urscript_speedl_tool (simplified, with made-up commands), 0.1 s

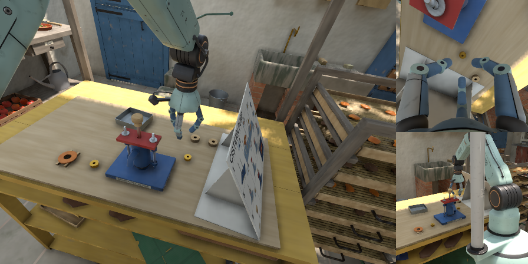R -7 380 471, 0 100 0, 24 0 97, 44, tips 0 -30 147, 26 15 147, -26 15 147. Base. Camera 547, 7 63 77, 99 -11 0

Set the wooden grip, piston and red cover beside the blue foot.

speedl(in_tool([0.076, -0.047, -0.125, -0.01, 0.02, -0.74]), a=5)
rq_move(176)
set_thumb([0.000, 0.000, 0.000])
set_index([0.000, 0.000, 0.000])
set_middle([0.000, 0.000, 0.000])
set_base([0.000, 0.000, 0.00])
